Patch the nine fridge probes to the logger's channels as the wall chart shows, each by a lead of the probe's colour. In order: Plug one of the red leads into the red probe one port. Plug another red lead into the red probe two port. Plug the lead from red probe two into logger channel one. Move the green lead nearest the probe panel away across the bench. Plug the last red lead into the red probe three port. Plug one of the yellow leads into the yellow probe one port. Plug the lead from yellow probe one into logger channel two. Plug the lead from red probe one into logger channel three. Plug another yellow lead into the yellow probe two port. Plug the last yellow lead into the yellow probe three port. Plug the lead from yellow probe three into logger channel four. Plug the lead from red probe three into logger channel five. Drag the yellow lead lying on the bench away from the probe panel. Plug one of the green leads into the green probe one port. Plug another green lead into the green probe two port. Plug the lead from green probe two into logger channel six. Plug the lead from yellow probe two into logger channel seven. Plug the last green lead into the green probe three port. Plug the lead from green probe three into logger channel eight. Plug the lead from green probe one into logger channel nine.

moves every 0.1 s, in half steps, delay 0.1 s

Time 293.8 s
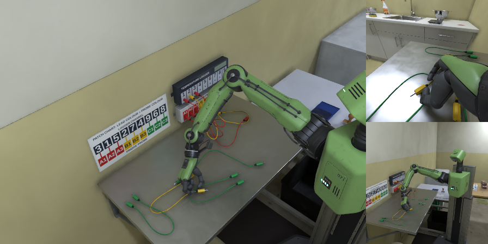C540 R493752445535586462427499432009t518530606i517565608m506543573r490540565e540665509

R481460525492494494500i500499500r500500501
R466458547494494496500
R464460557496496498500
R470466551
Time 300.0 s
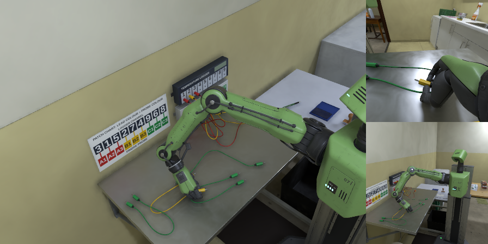C540 R497756445545589509520500402003t518533606i518559608m506544574r490540566e516664476

Rt501509496i502491495m500500497r500500497
Rt501511495i502490494m500500497r500500497
Ri501490495m500500497r500500497
Ri501490495m500500497r500500497
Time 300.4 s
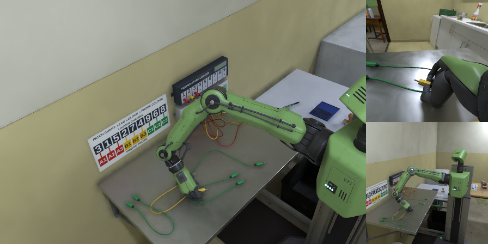C540 R497756445545589509520500402001t519535605i519558607m507544570r490540562e516665476

Rt500506498i501493497m500500497r500500497
Rt500507497i502492496m500500497r500500497
Rt500509496i502491496m500500497r500501497
Rt500510496i502489495m500500497
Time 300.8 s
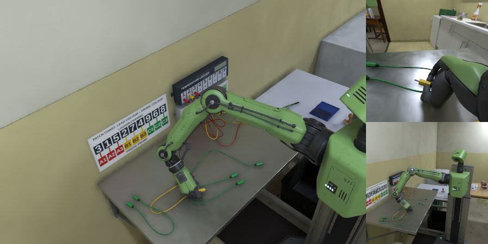C540 R497756445545589509520500402001t518535605i519558607m507544566r490541558e516665476

Rm500500497r500501498
R500498500t501513494i502487493m500501498r500501499
R500484500499500496500t502520488i504481487r500502499
R500466500495500493500t502521487i504480486
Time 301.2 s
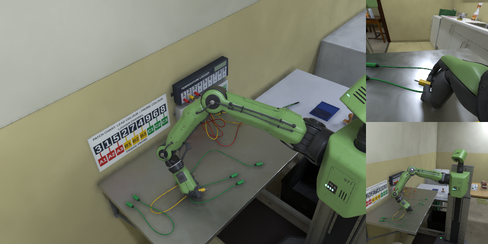C540 R497755445546589509520499402001t518535606i518557608m507544563r490542556e516664476

R500450498494500491500t502517491i504484490m500501499r500501499
R505440497492500488500t501513494i502487493m500501498r499501498
R522426494490502480500t501511495i502489494r500500499
R543414490486504471500
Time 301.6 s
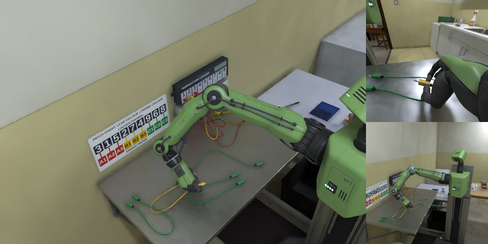C540 R499743444554584503519491402002t517535606i521557608m507546562r490544555e518661480

R564410486483504462500t502513493i500487492m500500501r500500501
R577414485482504460500t502515491i503486491
R583418484482500458500t503517490i504484490
R586418487482494458500t503519489i504482488
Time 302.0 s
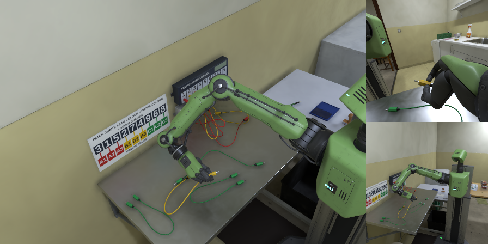C540 R514724440575566492512475404001t518535606i518557608m507546562r490544556e526661491

R587418491484486460500t503521487i505480486
R589420495485482462500t503523485i505478484
R586426501486478467500
R580434508488474471500
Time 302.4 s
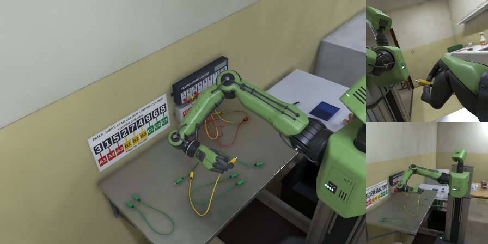C540 R532706439590543497516461409001t518535606i518557608m507546562r490544556e533667502

R563448511490476478500
R545466509495482487500
R523484507497490493500
Rt503520488i504481487
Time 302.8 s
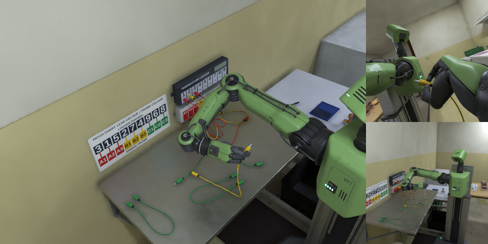C540 R542698441594534508524455414001t518535606i519557608m507546562r490544556e536674506

R502500500500500498500t502516491i503485490m500500499r500500499
Rt501511494i502489493
hold
Rt502511494
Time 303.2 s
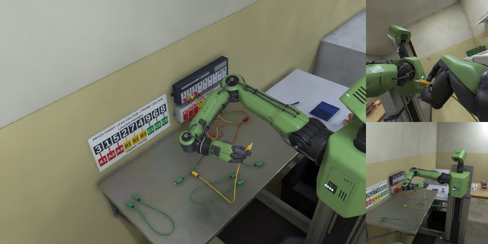C540 R543698441594533508524455414002t518535606i518557608m507546562r490544555e536674507

hold
hold
hold
hold
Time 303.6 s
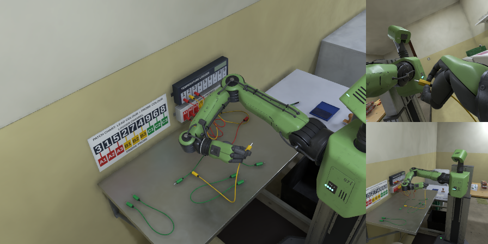C540 R542698441594533508524455414002t518535606i518557608m507546562r490544555e536674507

R500498500
R500492500e500492500
R500482500e500482500
R500474500e500470500
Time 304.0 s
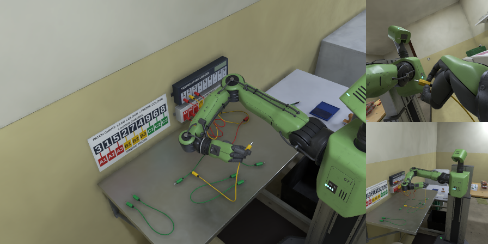C540 R542696441594533508523455414002t518535606i518557608m507546562r490544555e536673507

R500466498e500464500
R500458498e500460500
R502450500e502462502
R502446500e503466505
